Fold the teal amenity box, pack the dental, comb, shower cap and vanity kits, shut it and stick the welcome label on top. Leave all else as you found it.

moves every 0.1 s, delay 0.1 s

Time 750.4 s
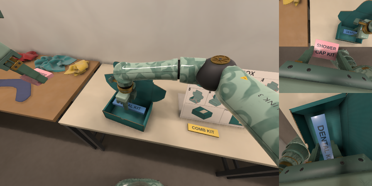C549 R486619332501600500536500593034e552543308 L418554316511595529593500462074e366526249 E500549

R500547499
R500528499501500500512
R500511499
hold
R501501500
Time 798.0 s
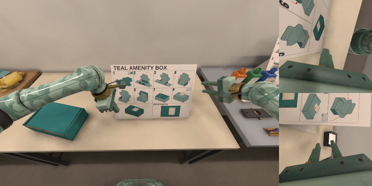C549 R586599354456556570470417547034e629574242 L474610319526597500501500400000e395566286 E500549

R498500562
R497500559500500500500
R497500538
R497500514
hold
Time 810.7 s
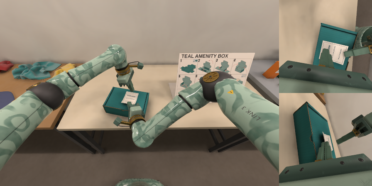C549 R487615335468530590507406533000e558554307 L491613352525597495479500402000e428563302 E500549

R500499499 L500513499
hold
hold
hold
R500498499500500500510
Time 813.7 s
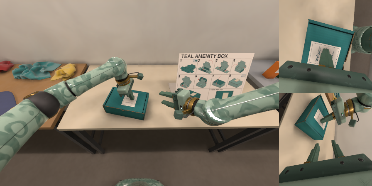C549 R528597331439545565469411533040e615525287 L491619344526596495480501402000e422569299 E500549

L502493514
L506494527
L506503523
L503511510
L500510501
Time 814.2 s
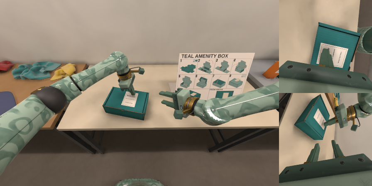C549 R528597331439545565469411533040e615524286 L492617351525597494480499402000e429566301 E500549

L499506499
L499501499
L498492499499500500519
L491472499498496499500
L482453499497491498518
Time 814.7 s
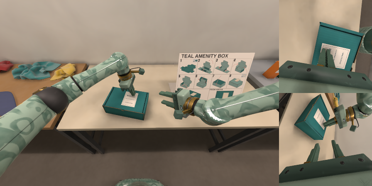C549 R528597331439545565469411533040e615524286 L492617352525597494480500402018e429566301 E500549

L463456500496489498500
L446470501495489498517
L437477501495489498500
L436478501496489498517
L436478500496489498500
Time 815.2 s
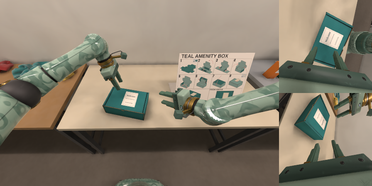C549 R528597331439545565469411533040e615524286 L471599352530595494499494400053e411557299 E500549

L439480500496490498500
L460486500497494498500
L484495500
hold
hold
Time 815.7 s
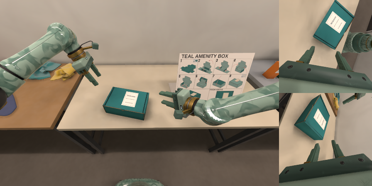C549 R528597331439545565469411533040e615524286 L447591353534594493512489401070e397552292 E500549

hold
hold
hold
hold
hold
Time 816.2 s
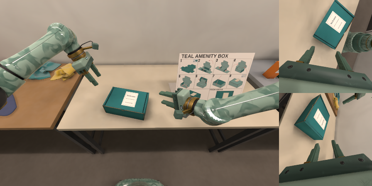C549 R528597331439545565469411533040e615524286 L447591353534594493512488401070e397552292 E500549

hold
hold
hold
hold
hold
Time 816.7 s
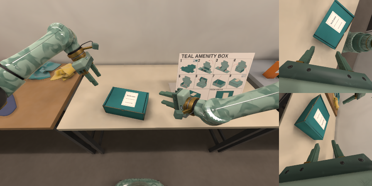C549 R528597331439545565469411533040e615524286 L447591353534594493512488401070e397552292 E500549

done
